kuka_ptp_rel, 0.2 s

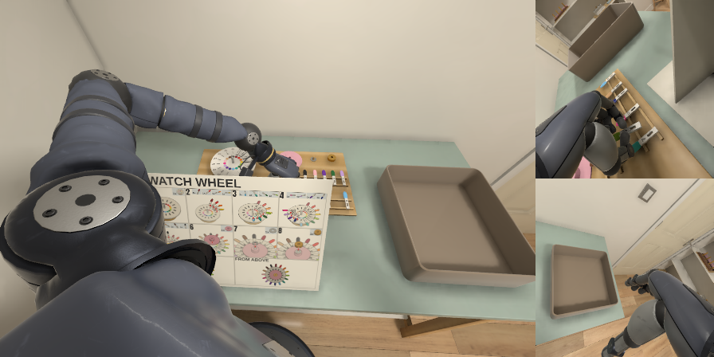R joints 103 52 -70 122 78 -98 67, 475 -183 417, 0 0 -100, 100 0 0, 96, tips 15 -12 123, 21 106 124, 4 106 125, -13 107 122, -28 104 102. L joints 74 72 -108 101 112 -27 -52, 459 302 43, 2 -2 -100, -52 85 -3, 0, tips 17 -35 106, 19 -55 108, 7 -43 70, -9 -40 63, -21 -39 57. Torso joints 720. Base. Head 43 51. Camera 106 51 645, 46 42 -78, 68 -74 0

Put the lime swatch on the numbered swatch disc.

R: PTP_REL {A1 -0.03, A2 -0.01, A3 -0.02, A4 -0.06, A5 -0.03, A6 0.03, A7 -0.04}
L: PTP_REL {A1 -1.80, A2 -0.46, A3 4.54, A4 -4.90, A5 8.20, A6 -10.25, A7 -15.76}
